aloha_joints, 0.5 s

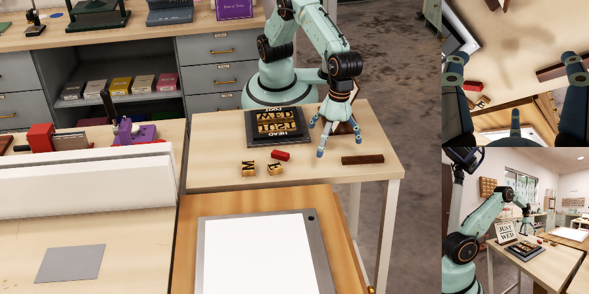R joints -27 31 69 -13 74 -11, 514 228 61, 0 -14 -99, 75 66 -9, 142, tips 0 -88 143, 76 44 143, -76 44 143. Torso joints 172. Base. Camera 1793 238 904, -80 -22 -55, -20 97 -10
[-0.476, 0.547, 1.209, -0.218, 1.289, -0.184, 1.00, 0.000, -0.088, 0.143, 0.076, 0.044, 0.143, -0.076, 0.044, 0.143, 0.172, 0.000, 0.000, 0.000]

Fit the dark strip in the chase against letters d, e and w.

[-0.555, 0.714, 0.887, -0.063, 1.501, 0.373, 1.00, 0.000, -0.088, 0.143, 0.076, 0.044, 0.143, -0.076, 0.044, 0.143, 0.172, 0.000, 0.000, 0.000]
